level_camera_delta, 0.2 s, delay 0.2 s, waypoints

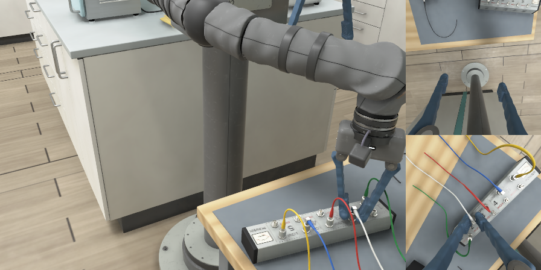R 260 490 547, -3 100 -8, -93 0 36, 10. L 251 284 883, 0 100 0, -98 0 -21, 124. Camera 546, 0 52 86, 100 1 0

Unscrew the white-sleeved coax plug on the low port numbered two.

R500500500500407500490
